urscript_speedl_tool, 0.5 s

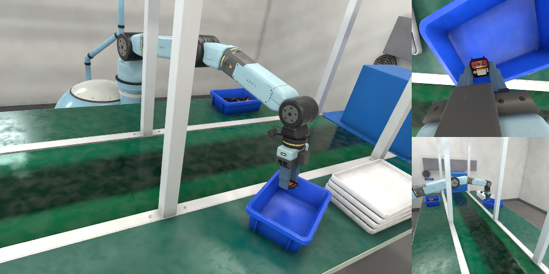R 327 504 687, 12 98 -13, -75 0 -67, 38. Camera 591, 7 49 87, 99 -14 0

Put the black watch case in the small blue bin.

speedl(in_tool([-0.003, 0.002, 0.072, 0.00, 0.00, 0.00]), a=5)
rq_move(166)
